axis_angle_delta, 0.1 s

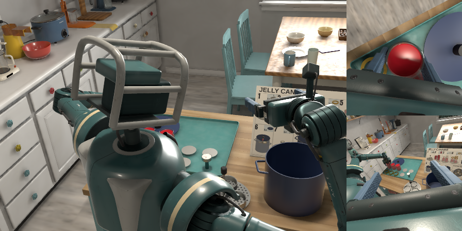R 291 -204 1454, 45 86 -24, 89 -46 1, 110. L 368 625 949, 4 37 -93, 99 -12 0, 69. Base. Camera -344 -677 1876, 51 69 -51, 78 -63 -8

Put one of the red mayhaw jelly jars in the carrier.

right position: 0.0 -0.1 0.0
left position: 0.0 0.0 4.1; rotation: 0.40 -0.20 -0.89 1.1; gripper: 5.7
base: 0.0 0.0 0.0
